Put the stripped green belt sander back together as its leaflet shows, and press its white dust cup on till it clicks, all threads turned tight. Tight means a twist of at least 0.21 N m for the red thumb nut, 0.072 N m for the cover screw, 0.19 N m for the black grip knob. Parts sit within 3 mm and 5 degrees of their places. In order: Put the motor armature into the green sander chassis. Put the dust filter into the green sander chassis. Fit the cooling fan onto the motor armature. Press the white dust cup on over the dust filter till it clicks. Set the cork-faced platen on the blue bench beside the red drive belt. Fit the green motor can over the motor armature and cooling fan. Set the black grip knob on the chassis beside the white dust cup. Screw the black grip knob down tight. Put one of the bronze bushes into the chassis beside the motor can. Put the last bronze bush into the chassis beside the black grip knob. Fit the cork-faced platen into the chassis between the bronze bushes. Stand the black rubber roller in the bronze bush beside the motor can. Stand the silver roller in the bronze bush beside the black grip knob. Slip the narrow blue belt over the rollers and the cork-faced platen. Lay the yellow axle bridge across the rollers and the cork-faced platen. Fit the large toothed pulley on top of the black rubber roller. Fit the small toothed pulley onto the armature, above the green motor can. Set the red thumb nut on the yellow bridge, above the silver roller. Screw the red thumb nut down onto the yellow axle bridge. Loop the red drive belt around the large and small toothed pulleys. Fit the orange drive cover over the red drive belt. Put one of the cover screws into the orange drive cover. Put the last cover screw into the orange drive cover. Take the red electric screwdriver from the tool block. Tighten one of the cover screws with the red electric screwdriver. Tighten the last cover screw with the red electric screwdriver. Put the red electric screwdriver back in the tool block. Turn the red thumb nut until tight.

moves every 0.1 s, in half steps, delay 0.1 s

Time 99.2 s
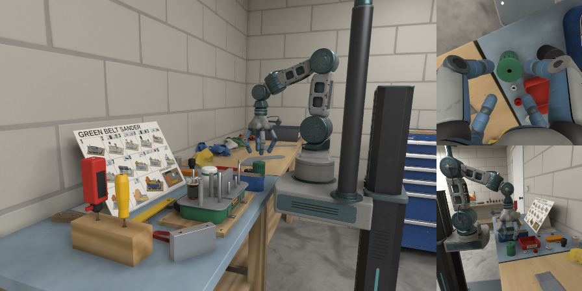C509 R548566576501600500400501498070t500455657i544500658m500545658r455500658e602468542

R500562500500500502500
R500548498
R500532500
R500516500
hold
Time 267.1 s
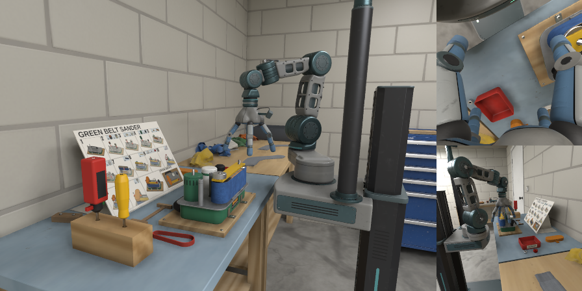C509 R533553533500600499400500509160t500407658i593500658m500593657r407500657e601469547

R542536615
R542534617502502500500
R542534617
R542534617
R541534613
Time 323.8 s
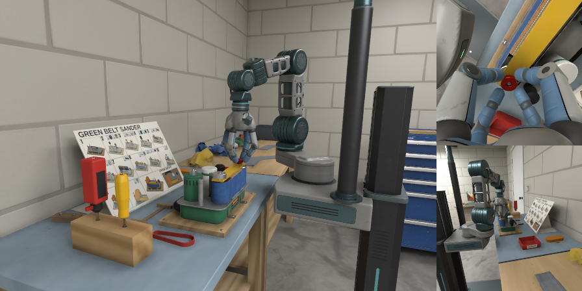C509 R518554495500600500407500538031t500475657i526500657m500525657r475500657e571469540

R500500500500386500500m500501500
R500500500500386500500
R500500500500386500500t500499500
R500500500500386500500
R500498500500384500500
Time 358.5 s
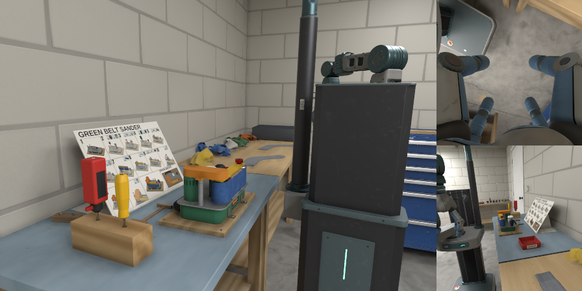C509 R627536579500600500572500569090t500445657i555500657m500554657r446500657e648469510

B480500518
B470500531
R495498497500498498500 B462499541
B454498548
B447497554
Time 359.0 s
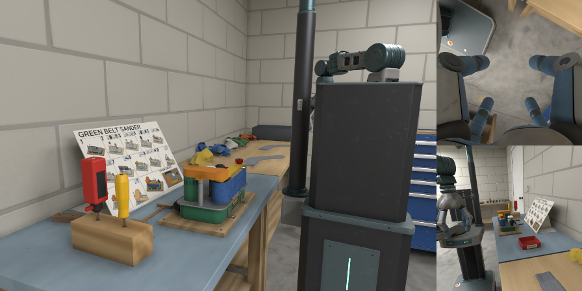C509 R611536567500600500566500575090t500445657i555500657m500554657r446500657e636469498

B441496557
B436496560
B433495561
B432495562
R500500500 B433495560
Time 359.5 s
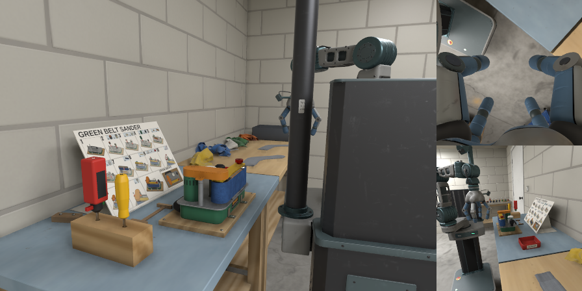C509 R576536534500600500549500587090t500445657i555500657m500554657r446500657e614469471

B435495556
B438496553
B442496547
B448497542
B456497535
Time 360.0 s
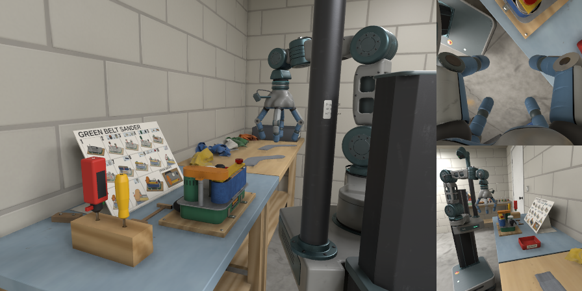C509 R549536494500600500530500596090t500445657i555500657m500554657r446500657e600469442

B465498528
B474498520
B484499511
R503500503 B494499504
B500499504
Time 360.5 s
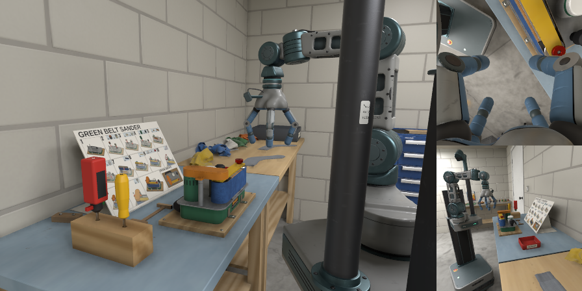C509 R541536476500600501521499598090t500445657i555500657m500554657r446500657e597469430

B503499513
R498500500 B506499524
B508499533
B509499541
B511499548
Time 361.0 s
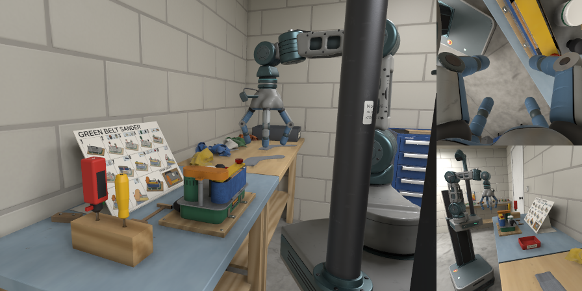C509 R533536475500600500513500599090t500445657i555500657m500554657r446500657e592469434

R499500498 B513499555
B515500562
B516500569
B517500575
B519500579
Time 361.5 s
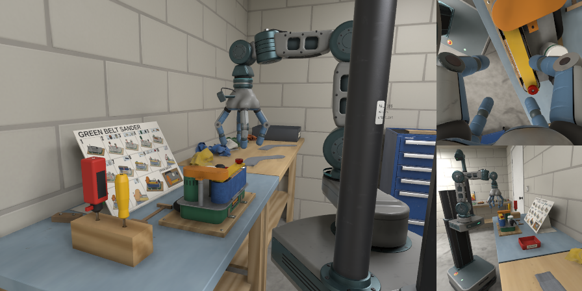C509 R510536468500600500491500600090t500445657i555500657m500554657r446500657e577469441

R498500500 B520501584
R498500500 B520501588
B520501590
B521501590
B521501591
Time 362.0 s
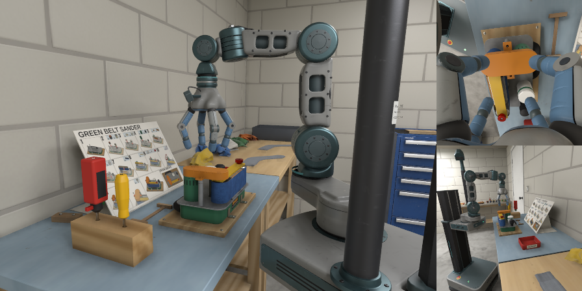C509 R486536453500600500465500594090t500445657i555500657m500554657r446500657e556469445

B521501590
B520502588
B520502585
B519501579
B518501573
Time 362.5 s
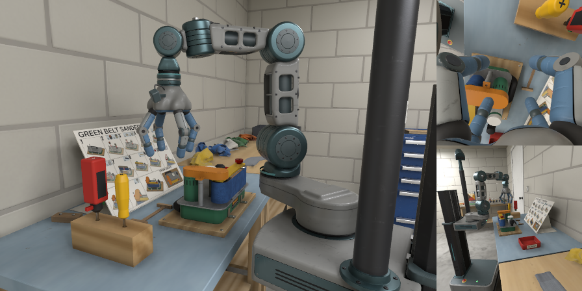C509 R465536429500600500438500579090t500445657i555500657m500554657r446500657e534469443

B516501569
B515501563
B513501554
R500500502 B511501546
B509501537
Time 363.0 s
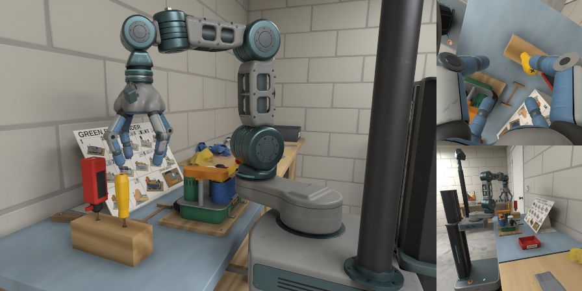C509 R454536408500600500422500563090t500445657i555500657m500554657r446500657e519469437

B507501528
R501500502 B505501519
B503500509
hold
R500500502
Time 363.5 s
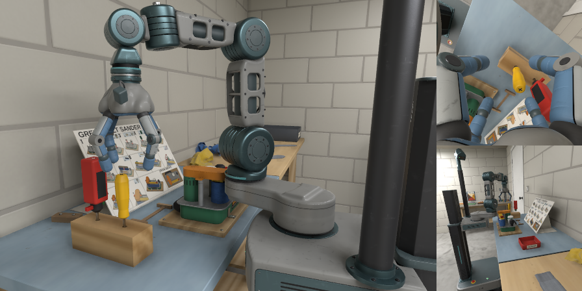C509 R452536400500600500418500557090t500445657i555500657m500554657r446500657e515469435

hold
hold
hold
hold
R487490509500502500500
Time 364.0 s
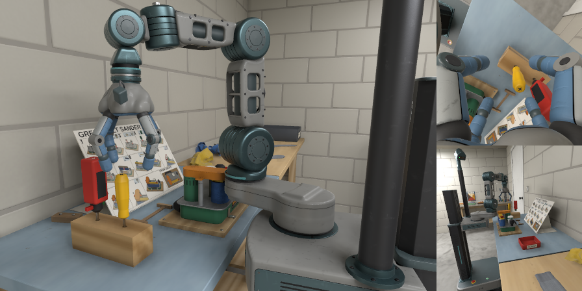C509 R452536401500600500418500557090t500445657i555500657m500554657r446500657e515469435

R468480521500504500500t500506500i494500500m500494500r506500500
R444478536500506500500t500512500i488500500m500488500r512500500
R424480550500510500500i488500500m500488500r512500500
R409488561500512500500t500501501i498500500m500497500r502500500
R405496564500512500500t500504500i493500499m500492499r507500499
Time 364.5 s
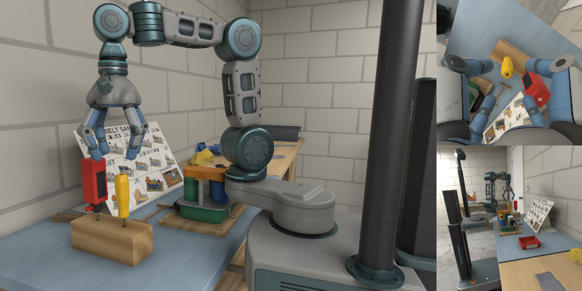C509 R436531411500600500422500563069t500456657i544500657m500544658r456500657e505470433

R403502563500512500500t500501500i498500500m500498500r502500500
R401502563500512502500t500506499i492500499m500492499r508500499
R401504563500512502500t500501500i499500500m500498500r501500500
R403508561500512502500t500505499i494500499m500493498r506500499
R410524557500510502500t500500501i501500501m500502501r498500501
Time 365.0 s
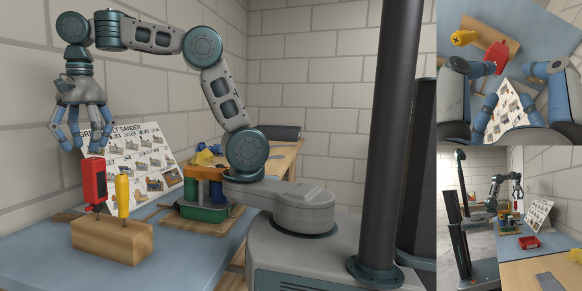C509 R413531427501600500428501570061t500459657i540500657m500539657r460500657e481478431

R417546554500510502500m500503501
R421564553501510502500m500504501r497500501e427560522
R425574548501510502500e430562516
R434578544501508502500e437554505
R443574534501506502500e448546494
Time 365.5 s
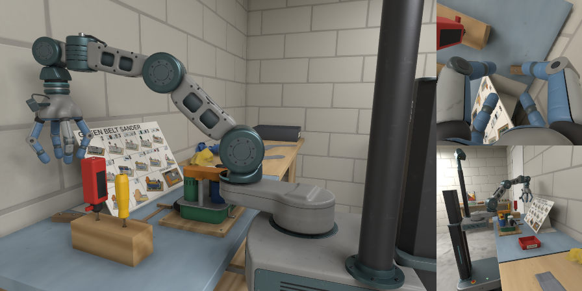C509 R393546441501600500435501576063t500459658i540500658m500541658r459500658e461494434

R462570522501504502500e467528490
R481564512e487510493
R493548504e499498496
R498530500500500502500e502496499
R499516498
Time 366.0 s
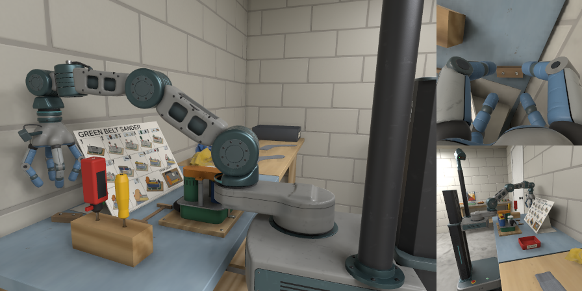C509 R385562445500600500437500578063t500459658i541500658m500541657r459500658e456498433

hold
hold
hold
R500520508
R501538515
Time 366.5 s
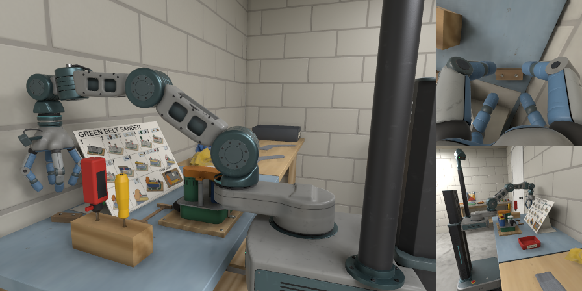C509 R385564445500600500437500578063t500459658i541500658m500541657r459500658e456498433

R502548519
R502548517
R502548517
R502548519
R501548521
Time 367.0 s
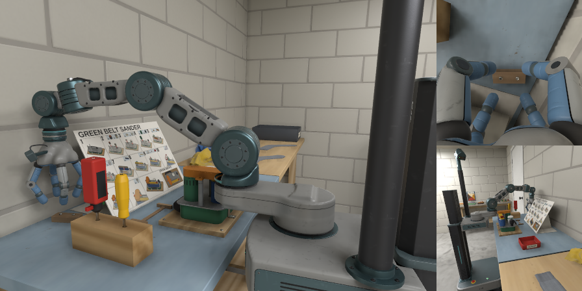C509 R386576449500600500437500578063t500459658i541500658m500541657r459500658e456501436

R501548521
R502546517
R503544515
R502536509
R501524504
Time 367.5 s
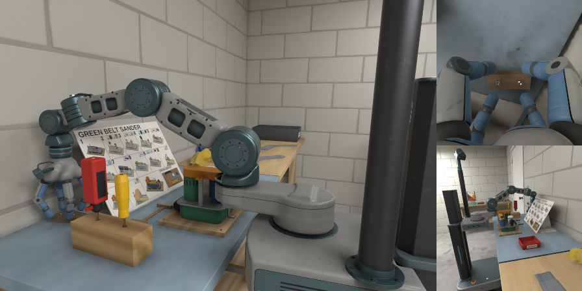C509 R386589454500600500437500578063t500459658i541500658m500541657r459500658e454505439

R500512500
hold
hold
Rt500506500i495500500m500495500r505500500
hold
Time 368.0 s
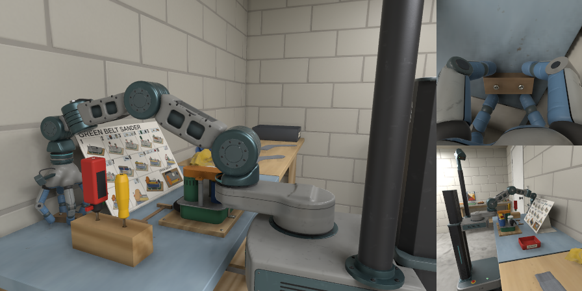C509 R386590454500600500437500578061t500460658i540500658m500540657r460500658e454505439

Rt500506500i494500500m500495500r505500500
Rt500506500i494500500m500495500r505500500
Rt500506500i495500500m500495500r505500500
Rt500501500i498500500m500498500r501500500
Rt500504498i494500498m500494498r506500498
Rt500508496i488500495m500488495r512500495
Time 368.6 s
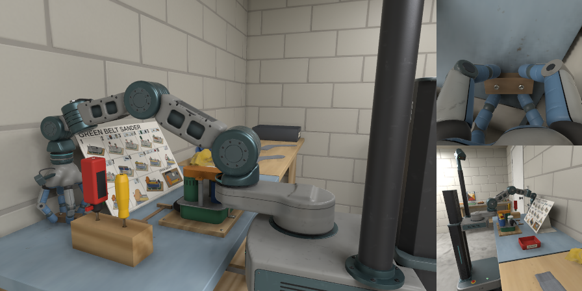C509 R386590454500600500437500578049t500467658i534500658m500535658r465500658e454505439

Rt500511496i484500494m500484494r517500494
Ri485500494r516500494
hold
hold
Ri487500495m500487495
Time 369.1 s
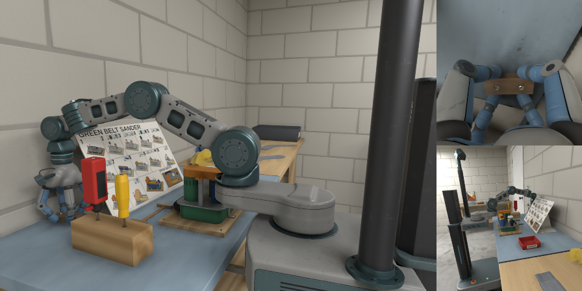C509 R386590454500600500437500578044t500469657i531500657m500532657r467500657e454505439

hold
R500496498
R502494492
R506496485500494500500
R508498477500488500500
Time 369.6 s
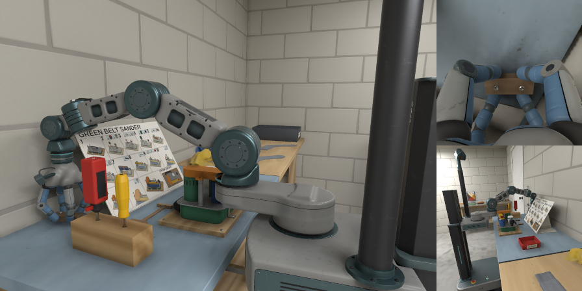C509 R386590453500600500437500577043t500469657i530500656m500531656r467500657e454504438

R508498473500484500500i490500496m499489496
R509498471500482500500
R509500471500482500500
R508500475500484500500i491500497m499490497
R507502481500486500500m499490497
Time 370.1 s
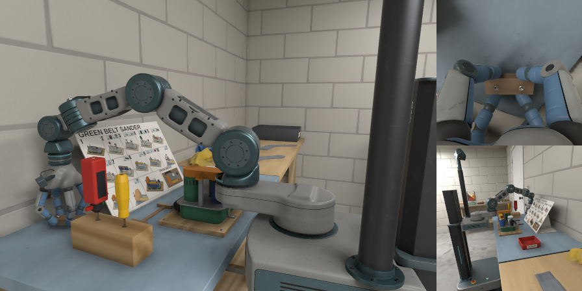C509 R389590446500600500425500566042t500469657i529500656m500530656r467500657e456500435

R505502487m498491497
R502502492498496500500m498491497
Ri491499497m498491497r515499495
R500502500i491499496m498490496r515499494
Ri490499497m498490496r515499495
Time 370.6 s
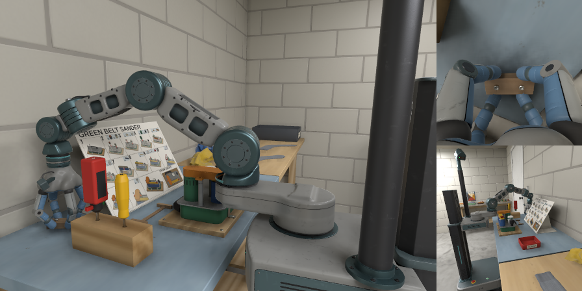C509 R389590444500600500422500563043t500469657i530500656m500531657r467500657e456500434

Ri490499496m498489495r515499494
Ri489499496m498488495r515499494
Rt500507498i491499497m498490497r512499496
Rt500503499i496500499m499496499r504500499
Rt500499500i500500499m500501500r499500500
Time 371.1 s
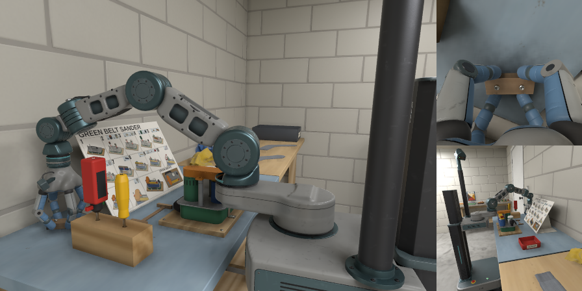C509 R389590444500600500422500563045t500469657i531500657m500533657r467500657e456500434

Rt500497500i502500500m500502500r497500500
Rt500496500i503500500m500503500r496500500
Ri502500500
hold
Rr501500500
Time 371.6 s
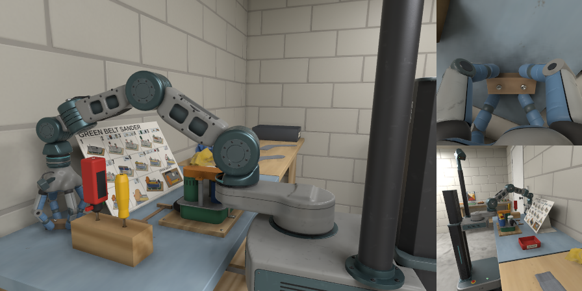C509 R389590444500600500422500563053t500464657i535500657m500536657r462500657e456500434

R500498500
R500484500
R500466500500502500500
R502456500500510500500t500499500i501500500
R504456501500518500500i502500500r499500500
R510468502500534498500t500498500m500501500
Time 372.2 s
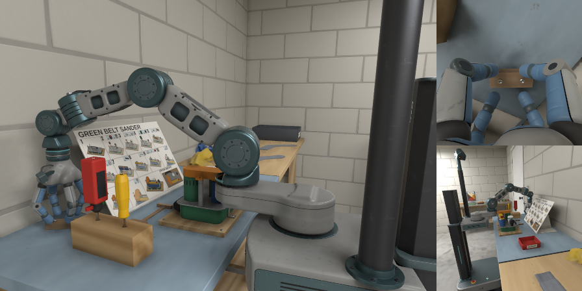C509 R389583444500600500425500566054t500464657i536500657m500536657r464500657e458496434

R514480501500550498500
R514490501500558500500i501500500
R514494501500560500500
R514502501500554500500
R510506500500544500500
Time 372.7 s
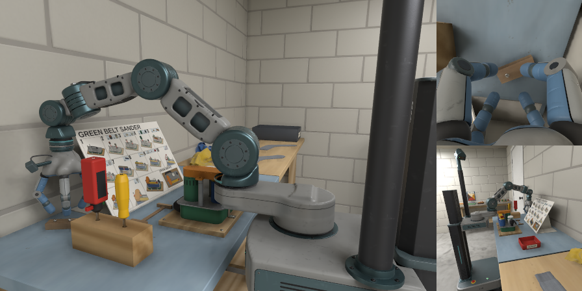C509 R393579444500600500463500593056t500462657i537500657m500537657r463500657e461492433

R508510500500530498500
R504512501500518498500
R502510500500508500500
hold
hold
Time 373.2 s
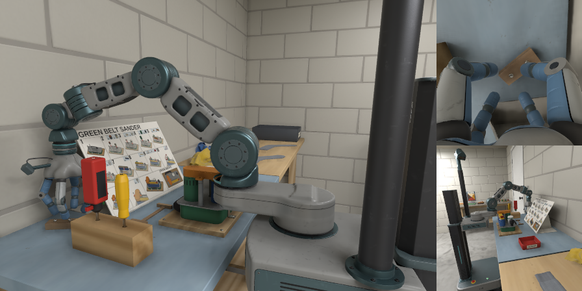C509 R394582444500600500483500599056t500462657i537500657m500537657r463500657e461492432

R500498500500500500500i501500500m500501500r499500500
Rt500493502i510500503m500507502r489500503
Rt500476505i532500505m500524505r468500505
Rt500459503i564500495m500543503r436500495
Rt500458499i573500481m500544499r427500481
Rt500467495i551500482m500536495r449500482
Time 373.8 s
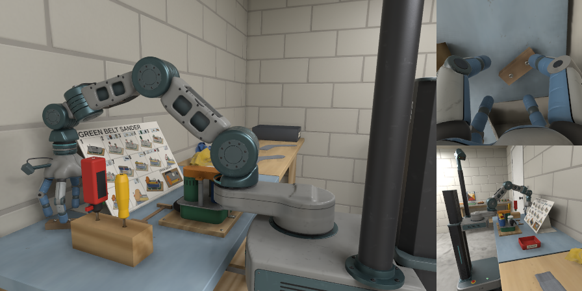C509 R394581444500600500483500599116t500431662i579500661m500566662r421500661e461492432

Ri525500486
Ri513500490r488500490
Ri508500493
Rt500504500i506500494m500495500r493500494
Rt500513500m500488500
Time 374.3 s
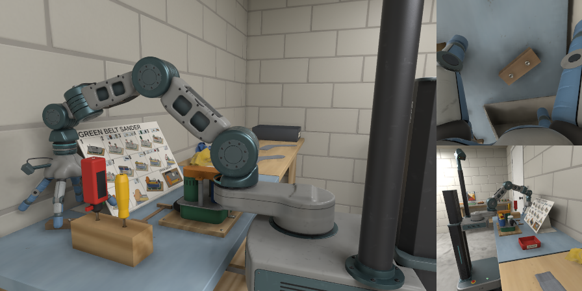C509 R394581444500600500483500599160t500407657i622500640m500593657r379500641e461492432

Rm500488500
Rt500511500i501500499m500489500
Rt500512500m500489500
Rt500511500m500489500
Rt500502500i500500501m500497500
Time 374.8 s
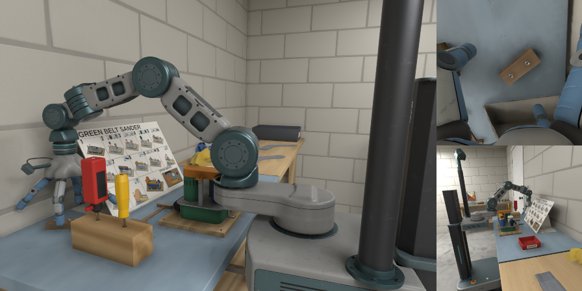C509 R394581444500600500483500599131t500426658i624500638m500576658r376500638e461492432

Rt500505501i498500502m500491501r502500502
Rt500501500i500500501m500499500r501500500
Rt500506500i498500502m500493500r501500501
Rt500501499i501500499m500499499r499500499
Rt500503500i499500500m500495500r500500501
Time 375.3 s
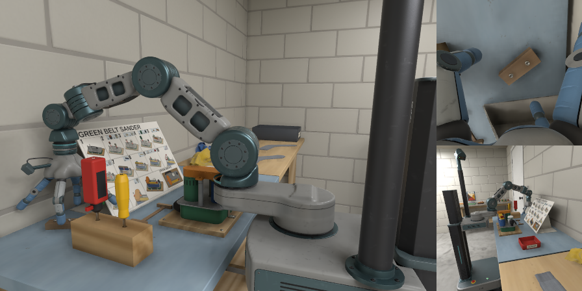C509 R394581444500600500483500599116t500433658i623500639m500568658r377500639e461492432

Rt500503500i501500499m500498500r499500499
Rt500512500m500489500
Rt500511500m500489500
Rt500511500m500489500
Rt500512500m500488500
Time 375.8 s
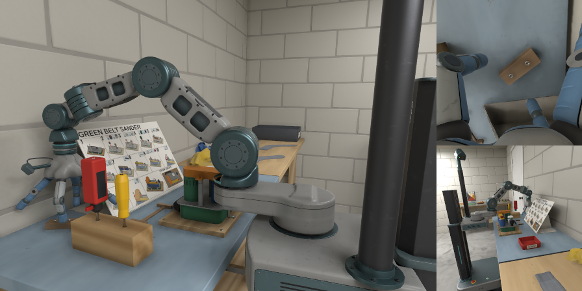C509 R394581444500600500483500599091t500446658i624500638m500555658r376500638e461492432

Rt500512495m500488498
Rt500502499m500497499
Rt500506500i498500502m500490499r502500501
Rt500502499i500500499m500496498r501500500
Rt500507498i499500501m500491499r501500501
